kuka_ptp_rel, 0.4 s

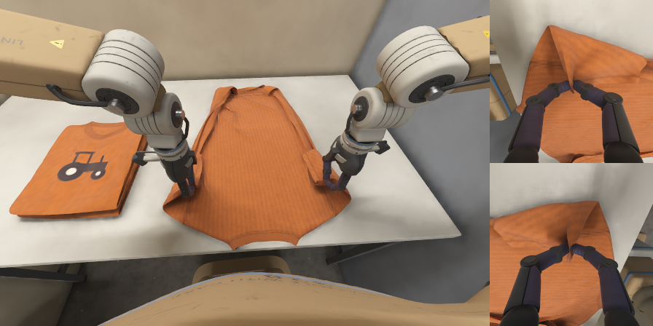R joints 117 36 -118 126 -68 9 -3, 322 -254 858, -1 0 -100, -100 0 1, 0, tips 0 -9 144, 0 7 143. L joints 111 9 -108 109 -70 13 9, 341 107 863, 0 0 -100, 100 0 0, 0, tips 0 9 144, 0 -7 144. Torso joints 429. Base. Head -6 54. Camera 101 -8 1288, 57 -6 -82, -10 -99 0

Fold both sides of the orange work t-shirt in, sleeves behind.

L: PTP_REL {A1 1.88, A2 0.02, A3 2.33, A4 -0.69, A5 -0.58, A6 2.28, A7 1.35}
